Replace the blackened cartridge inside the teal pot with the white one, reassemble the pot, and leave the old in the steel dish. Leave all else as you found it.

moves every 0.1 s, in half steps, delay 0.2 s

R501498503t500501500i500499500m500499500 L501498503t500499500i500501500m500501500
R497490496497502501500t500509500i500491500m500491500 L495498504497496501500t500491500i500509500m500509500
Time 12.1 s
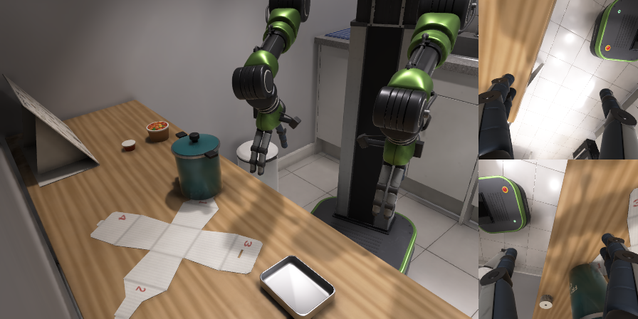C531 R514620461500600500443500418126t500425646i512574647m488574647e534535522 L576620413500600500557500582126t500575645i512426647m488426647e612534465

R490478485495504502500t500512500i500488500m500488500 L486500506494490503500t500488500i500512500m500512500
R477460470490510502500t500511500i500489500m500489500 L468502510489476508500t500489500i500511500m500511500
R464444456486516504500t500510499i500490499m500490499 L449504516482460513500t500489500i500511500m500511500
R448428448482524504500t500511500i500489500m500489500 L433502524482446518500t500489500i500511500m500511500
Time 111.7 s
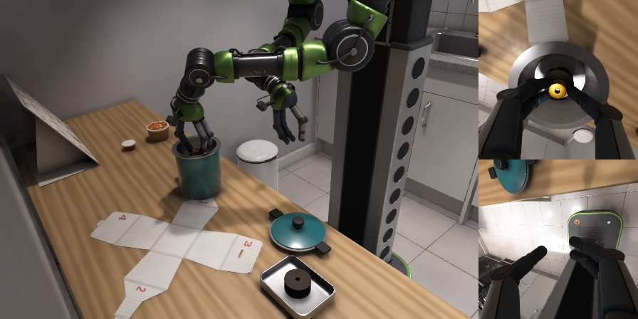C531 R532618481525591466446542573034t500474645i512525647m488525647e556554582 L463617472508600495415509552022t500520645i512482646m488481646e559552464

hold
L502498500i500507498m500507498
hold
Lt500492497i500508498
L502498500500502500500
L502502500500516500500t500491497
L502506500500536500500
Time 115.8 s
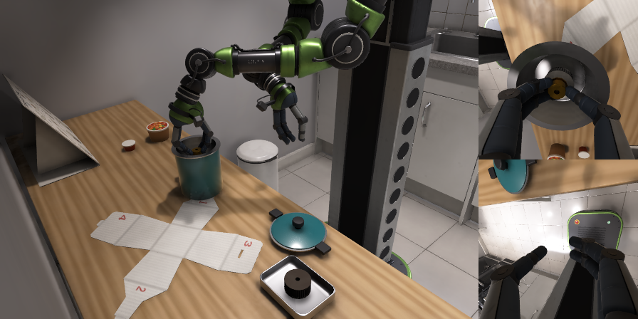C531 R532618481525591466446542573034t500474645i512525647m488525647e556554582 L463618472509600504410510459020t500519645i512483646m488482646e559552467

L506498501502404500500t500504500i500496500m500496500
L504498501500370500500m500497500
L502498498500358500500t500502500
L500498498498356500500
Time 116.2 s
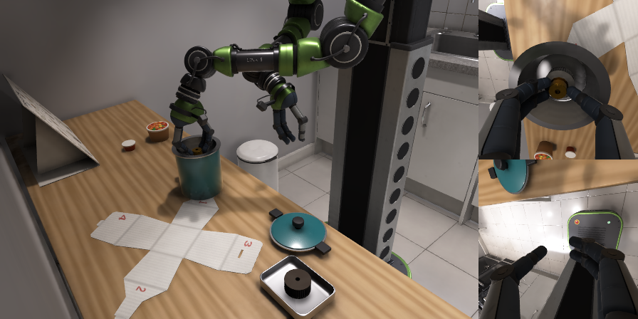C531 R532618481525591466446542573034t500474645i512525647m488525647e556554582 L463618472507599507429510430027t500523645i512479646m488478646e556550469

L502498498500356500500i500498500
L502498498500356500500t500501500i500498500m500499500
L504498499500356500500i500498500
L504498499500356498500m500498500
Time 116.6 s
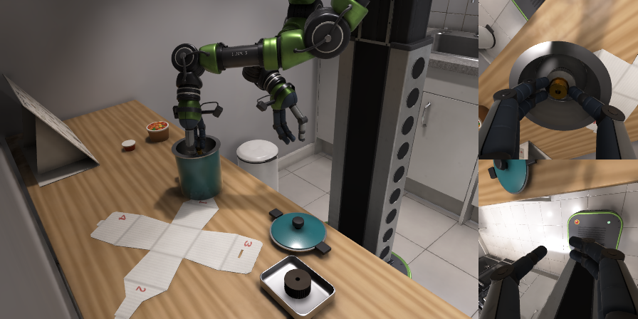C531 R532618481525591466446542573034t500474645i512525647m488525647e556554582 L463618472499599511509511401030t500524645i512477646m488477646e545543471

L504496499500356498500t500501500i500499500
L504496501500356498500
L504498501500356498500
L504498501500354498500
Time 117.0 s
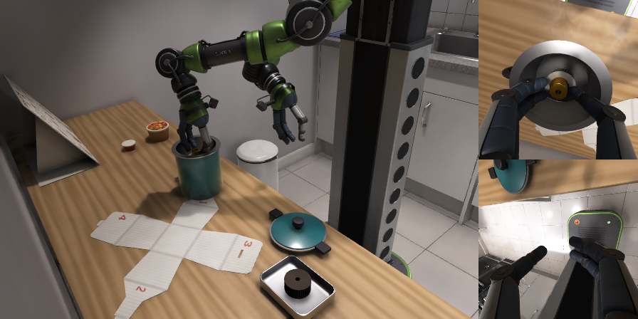C531 R532618481525591466446542573034t500474645i512525647m488525647e556554582 L463618472491599506582511444033t500525645i512476646m488475646e535535469

L502498500500354500500
L504498501500356500500
L504498501502356500500
L504498501502356500500
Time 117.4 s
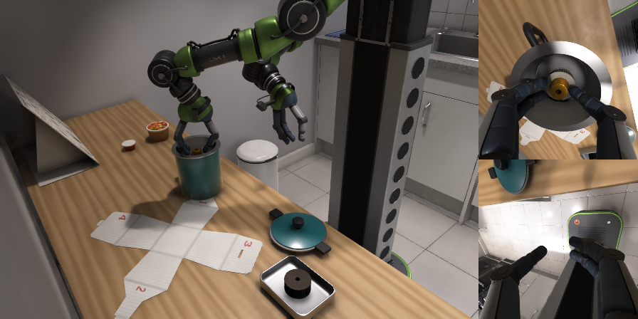C531 R532618481525591466446542573034t500474645i512525647m488525647e556554582 L463618472490599497595510528033t500526645i512475646m488475646e535535465

L502498500502356500500
L502498500502356500500
L502498500502356500500
L502498500502354500500
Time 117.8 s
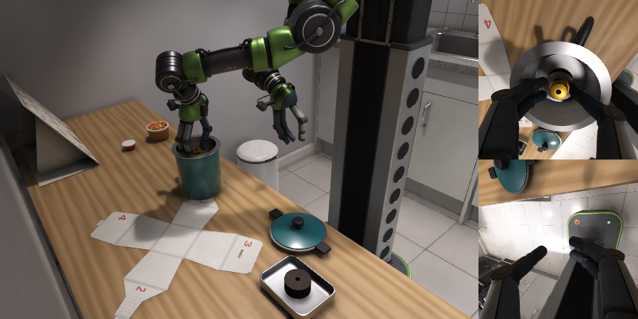C531 R532618481525591466446542573034t500474645i512525647m488525647e556554582 L463618472496599490539511592033t500526645i512475646m488475646e544543462

L502498498502354500500
L502500500500356502500
L502500500500364502500
L502498502502406502500
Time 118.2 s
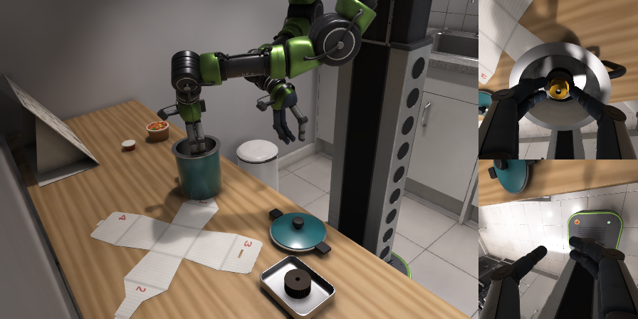C531 R532618481525591466446542573034t500474645i512525647m488525647e556554582 L463618472505599491453510588033t500526645i512475646m488475646e555550462

L502498502502452502500
hold
hold
hold
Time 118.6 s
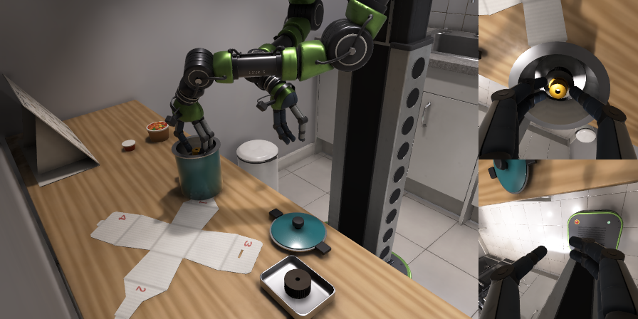C531 R532618481525591466446542573034t500474645i512525647m488525647e556554582 L463617472508600495415510552033t500526645i512475646m488475646e559552464

Lt500497500i500504500m500503500
Lt500490500i500510500m500510500
Lt500495499i500504499m500504500
Lt500499500i500502500
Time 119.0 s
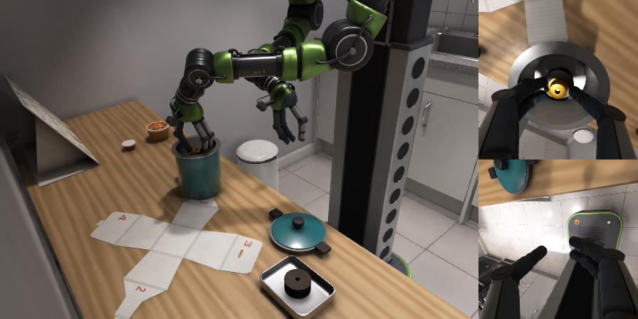C531 R532618481525591466446542573034t500474645i512525647m488525647e556554582 L463618472508600495415510552028t500523645i512478646m488478646e559552464

Lt500499500i500501500m500501500
Lt500489497i500509498m500508498
Lt500480492i500516495m500515495
Lt500476489i500519493m500518493
Lm500518493
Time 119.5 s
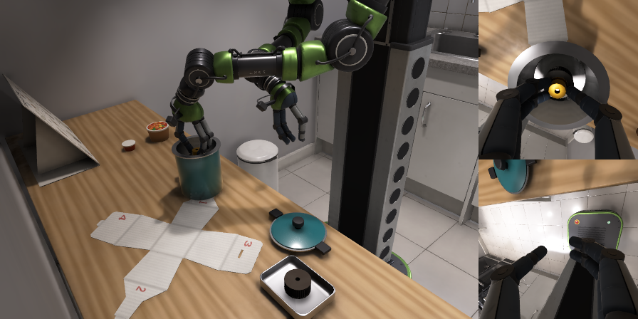C531 R532618481525591466446542573034t500474645i512525647m488525647e556554582 L463618472508600495415510552020t500519645i512483646m488482646e559552464

Li500519493
Lm500518493
hold
L502498500500502500500
L502502500500516500500
L502506500500536500500
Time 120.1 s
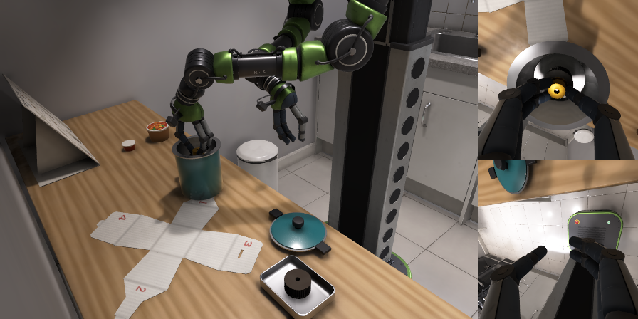C531 R532618481525591466446542573034t500474645i512525647m488525647e556554582 L463618472508600495415510552017t500517644i512483646m488483646e559552464

L504506501500574500500
L506506501500610500500
L504506501500636500500
L504504499502644500500
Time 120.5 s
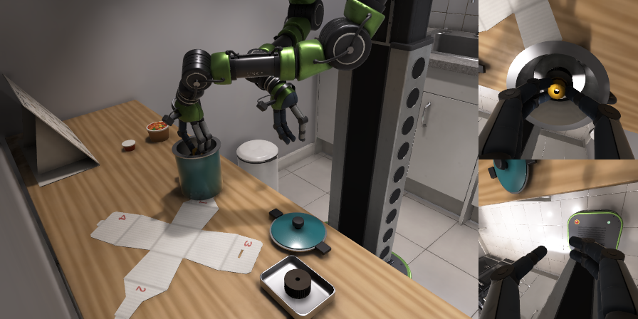C531 R532618481525591466446542573034t500474645i512525647m488525647e556554582 L463618472506599491441511580017t500517644i512483646m488483646e555550463

L504504499502646500500
L504504499502646500500
L506504499500648498500
L506504499500648498500
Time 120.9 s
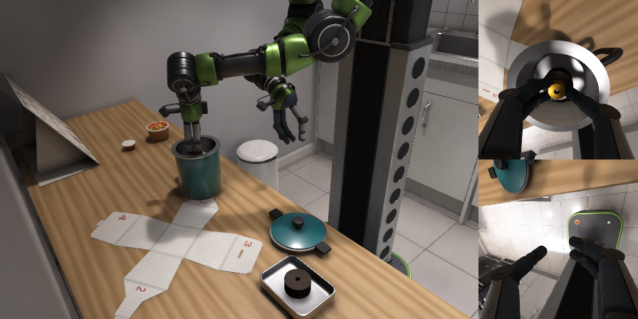C531 R532618481525591466446542573034t500474645i512525647m488525647e556554582 L463618472496599490523511597017t500517644i512483646m488483646e545544462

L506504499500646498500
L504504499500646498500
L504506499498646498500
L502508500498648498500
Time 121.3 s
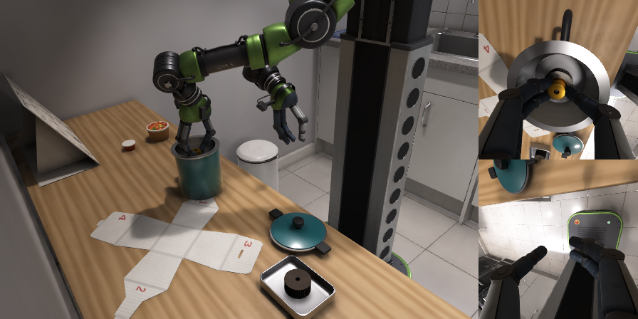C531 R532618481525591466446542573034t500474645i512525647m488525647e556554582 L463618472490599496590511543017t500517644i512483646m488483646e536536464

L502512500498648498500
L502514500498642498500
L504516503498616498500
L504518503498588500500
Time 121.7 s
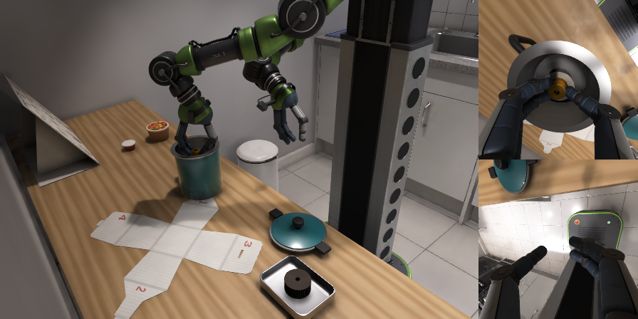C531 R533618481525591466446542573034t500474645i512525647m488525647e556554582 L463618471491599505590510458017t500518644i512484646m488483645e533533469

L502518502498566500500
L504516503500560500500
L503516505500558500500
L503516505500558500500
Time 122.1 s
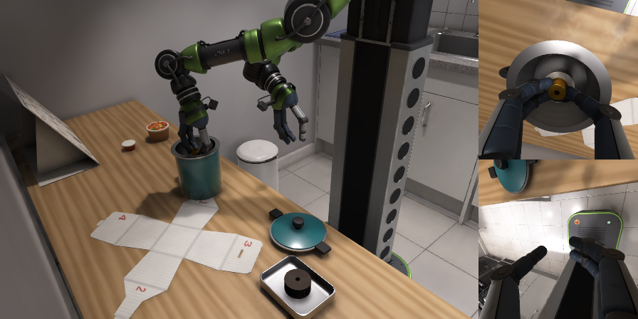C531 R533618481525591466446542573034t500474645i512525647m488525647e556554582 L463619471494600508561510421017t500518643i512484646m488483645e537537470

L503516505498556500500
L503516505500556500500
L503516505500556500500
L503516505500558500500
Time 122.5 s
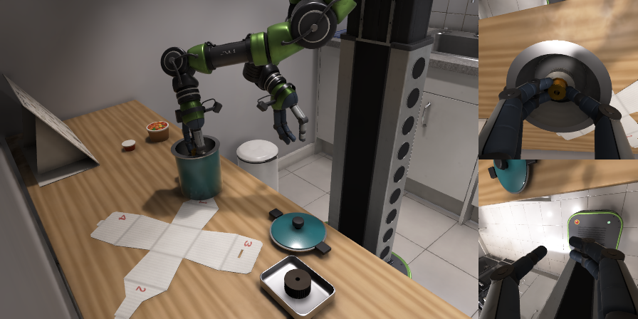C531 R532618481525591466446542573034t500474645i512525647m488525647e556554582 L463619471497600509531510406017t500518643i512484646m488484645e541540471

L503516505500558500500
L503514505500558500500
L503514505500558500500
L504514503498556500500
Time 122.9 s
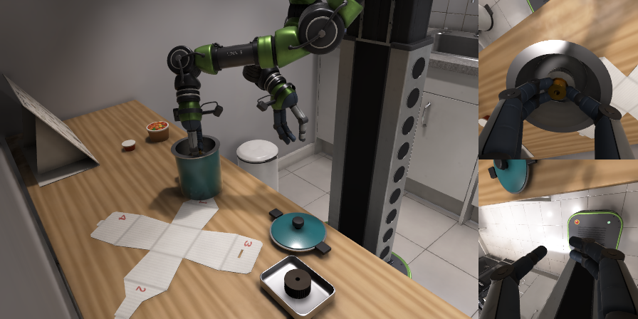C531 R532618481525591466446542573034t500474645i512525647m488525647e556554582 L463619471500600510498510401017t500518643i512483646m488484645e546544471

L504514503498544500500
L506514503500532500500
L508514503500524500500
L508514501500522500500
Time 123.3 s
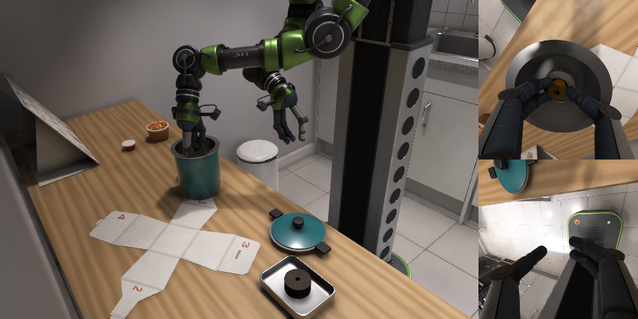C531 R532618481525591466446542573034t500474645i512525647m488525647e556554582 L462619472503600509472509404017t500518643i512483646m488484645e549546471

L508514501500522498500
L508514501500522498500
L508514501500522500500
L506514499500520500500
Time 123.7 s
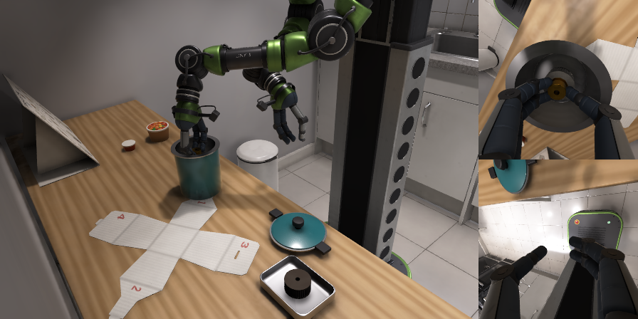C531 R532618481525591466446542573034t500474645i512525647m488525647e556554582 L462619472504600509461510409017t500518643i512483646m488484645e551547470

L506514499500520500500
L506514499498520500500
L506514499498520500500
L506514499500522500500
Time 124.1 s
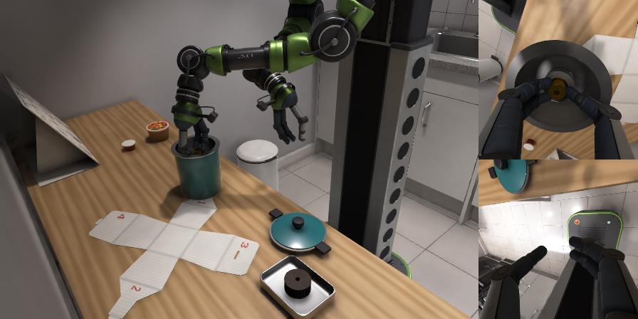C531 R532618481525591466446542573034t500474645i512525647m488525647e556554582 L462619472505600508451510414017t500518643i512483646m488484645e552548470

L506514499500534500500
L508514499500542500500
L508514499498536500500
hold
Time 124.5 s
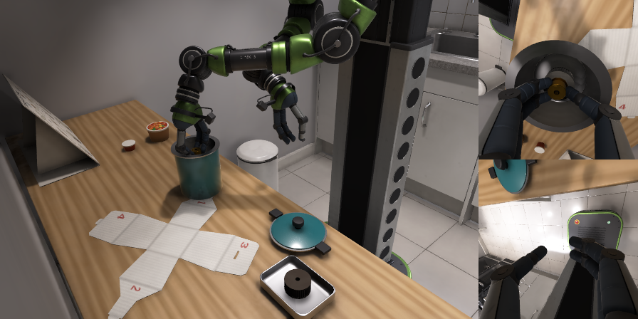C531 R532618481525591466446542573034t500474645i512525647m488525647e556554582 L462619472506600507436510424017t500518643i512483646m488484645e554549469

hold
hold
L506500497t500483493i500515494m500512496
L506490497t500494498i500505498m500504499
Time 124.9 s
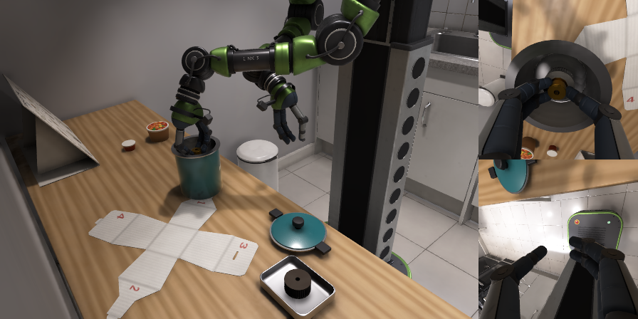C531 R532618481525591466446542573034t500474645i512525647m488525647e556554582 L462619472507600506430509429017t500518643i512483646m488484645e555550469

L506488497t500501500i500499500m500499500
L504488499500500500500t500502500i500498500m500498500
L504478501t500503500i500497500m500498500
L504464501500498502500t500503500i500497500m500498500
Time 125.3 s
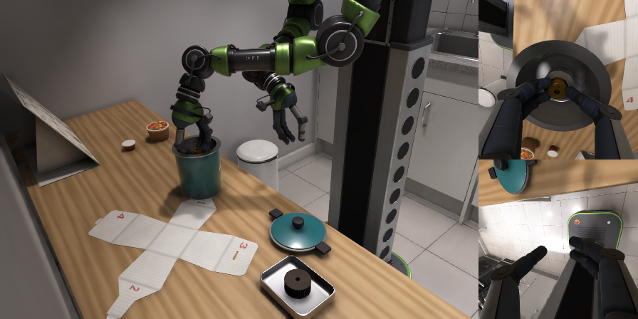C531 R532618481525591466446542573034t500474645i512525647m488525647e556554582 L463618472507600506430509429022t500520644i512481647m488482645e556550469

L504446499499486504500
L509432495499472506500i500496500m500497500
L516436488499456510500t500502501m500496501
L527452480498444514500t500503501i500497500m500496501
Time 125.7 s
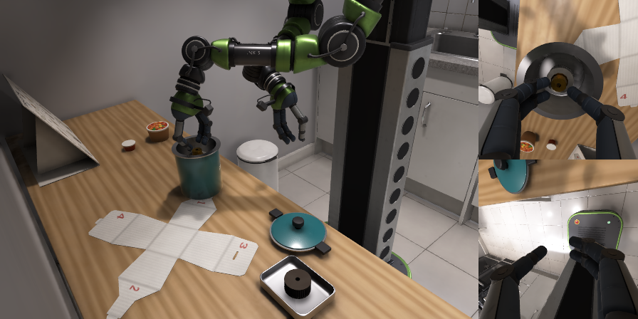C531 R532618481525591466446542573034t500474645i512525647m488525647e556554582 L463609472505600506435508424027t500523644i512478647m488480645e557551469

L539474467496434516500
L548492458496428516500t500502501
L553502453498426518500m500499500
L555508451499424520500
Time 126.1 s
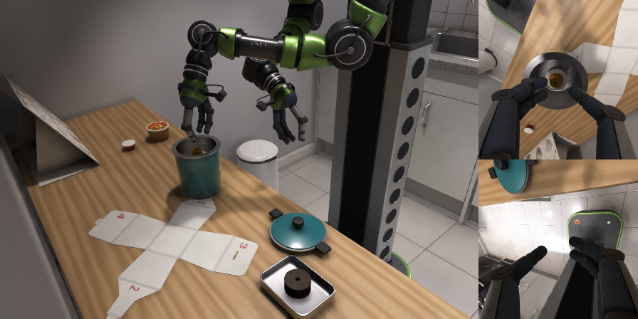C531 R532618481525591466446542573034t500474645i512525647m488525647e556554582 L468603467493600504467502405032t500525645i512475647m488476646e563553468

L555508451501424520500m500499500
L553510453503424523500
L553510453505424523500
L555510455507424525500
